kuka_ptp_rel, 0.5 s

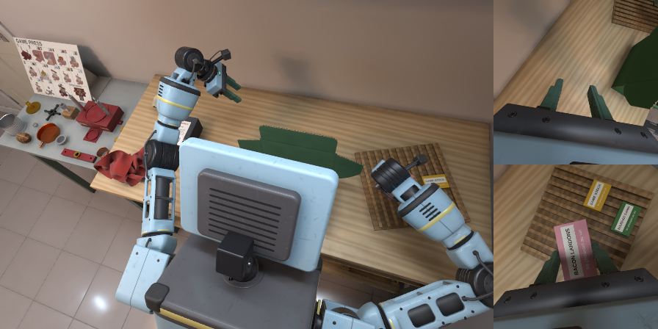R joints 134 60 -89 114 -108 96 86, 546 -346 115, 39 -26 -88, -56 -83 0, 57. L joints 129 23 -51 44 -91 101 -46, 691 214 251, 19 -52 -83, -94 -34 0, 46. Torso joints 332. Base. Camera 68 -144 1034, 41 27 -87, 30 -94 -15

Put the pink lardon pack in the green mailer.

R: PTP_REL {A1 2.39, A2 0.36, A3 3.71, A4 18.89, A5 7.13, A6 -0.15, A7 -0.06}
R: GRIP(49.0)
L: PTP_REL {A1 -0.41, A2 0.07, A3 -0.04, A4 0.05, A5 0.00, A6 -0.20, A7 -0.14}
SET_torso({t1 2.5})
